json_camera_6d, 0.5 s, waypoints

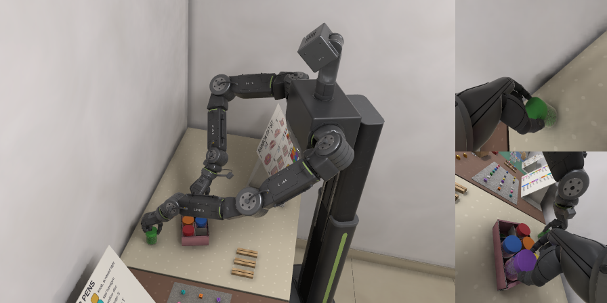R -107 210 1799, -8 82 56, -63 39 -67, 26, tips 12 12 104, 12 64 105, 5 38 53, -8 36 47, -18 35 43. L -291 302 1717, -9 80 59, 98 19 -10, 24, tips 13 -14 104, 13 -65 105, 5 -37 59, -8 -34 52, -18 -33 48. Base. Camera 1335, 6 -81 -59
{"right": {"position": [-0.107, 0.210, 1.799], "rotation": [0.772, 0.411, -0.485, -0.630, 0.393, -0.669], "gripper": 0.026, "thumb": [0.012, 0.012, 0.104], "index": [0.012, 0.064, 0.105], "middle": [0.005, 0.038, 0.053], "ring": [-0.008, 0.036, 0.047], "little": [-0.018, 0.035, 0.043]}, "left": {"position": [-0.291, 0.302, 1.717], "rotation": [0.189, -0.567, 0.802, 0.977, 0.187, -0.098], "gripper": 0.024, "thumb": [0.013, -0.014, 0.104], "index": [0.013, -0.065, 0.105], "middle": [0.005, -0.037, 0.059], "ring": [-0.008, -0.034, 0.052], "little": [-0.018, -0.033, 0.048]}, "base": [0.000, 0.000, 0.000]}

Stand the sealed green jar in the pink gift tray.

{"right": {"position": [-0.107, 0.210, 1.798], "rotation": [0.772, 0.412, -0.485, -0.630, 0.393, -0.669], "gripper": 0.011, "thumb": [0.014, 0.037, 0.098], "index": [0.016, 0.041, 0.099], "middle": [0.005, 0.038, 0.052], "ring": [-0.009, 0.036, 0.047], "little": [-0.018, 0.035, 0.042]}, "left": {"position": [-0.289, 0.294, 1.711], "rotation": [0.189, -0.567, 0.802, 0.977, 0.188, -0.098], "gripper": 0.010, "thumb": [0.015, -0.040, 0.097], "index": [0.016, -0.036, 0.096], "middle": [0.005, -0.037, 0.055], "ring": [-0.008, -0.034, 0.049], "little": [-0.017, -0.033, 0.044]}, "base": [0.000, 0.000, 0.000]}
